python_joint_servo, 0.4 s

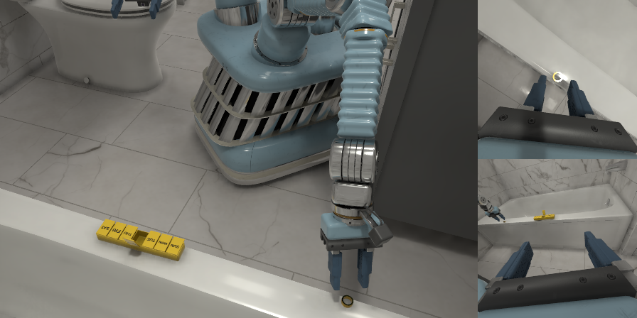R joints -7 18 -1 145 120 47 7, 435 6 245, 47 84 -27, 87 -50 -2, 94. L joints 80 39 17 74 142 -28 26, 289 830 47, 14 40 -90, 94 -34 0, 40. Torso joints 186. Camera 635 1120 712, -31 -67 -68, -91 42 0
right.servo_j([-0.123, 0.321, -0.009, 2.525, 2.096, 0.826, 0.127])
right.gripper.move(0.094)
left.servo_j([1.388, 0.686, 0.305, 1.287, 2.485, -0.481, 0.446])
left.gripper.move(0.040)
torso.move(0.186)

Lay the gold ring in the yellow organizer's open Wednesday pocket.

right.servo_j([-0.123, 0.321, -0.010, 2.525, 2.096, 0.827, 0.126])
left.servo_j([1.383, 0.814, 0.329, 1.117, 2.472, -0.524, 0.412])
